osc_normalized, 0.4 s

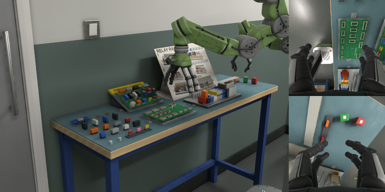R 409 -211 106, 0 2 -100, -92 -40 0, 45, tips 18 -30 147, 18 30 146, -18 31 147, -18 -30 147. L 279 518 164, 0 0 -100, 100 -4 0, 126, tips 18 74 147, 18 -74 147, -18 -74 147, -18 74 147. Base. Camera -622 1595 545, 69 -66 -29, -69 -72 -1

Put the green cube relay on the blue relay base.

[0.082, -0.491, -0.179, 0.003, 0.000, 0.116, 0.29, 0.000, 0.000, 0.000, 0.000, 0.000, 0.000, 0.000, 0.000, 0.000, 0.000, 0.000, 0.000, 0.002, -0.001, 0.000, 0.000, 0.000, 0.000, -1.00, 0.000, 0.000, 0.000, 0.000, 0.000, 0.000, 0.000, 0.000, 0.000, 0.000, 0.000, 0.000, 0.000, 0.000, 0.000]
